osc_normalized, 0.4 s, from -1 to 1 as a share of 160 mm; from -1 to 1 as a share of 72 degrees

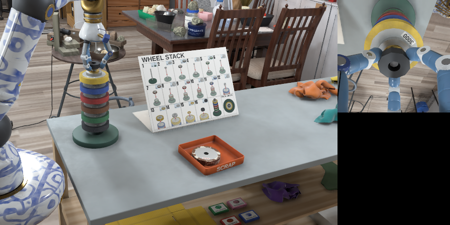R 272 386 284, -1 0 -100, -100 -9 1, 36, tips 0 -26 146, 23 14 146, -21 13 146. Base. Camera 477 -881 732, 4 90 -44, 100 -2 6

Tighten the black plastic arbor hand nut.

[-0.002, 0.001, -0.003, -0.007, -0.003, -0.668, 0.70, 0.000, 0.000, 0.000, -0.011, -0.007, -0.008, 0.003, -0.010, -0.003, 0.000, 0.000, 0.000]
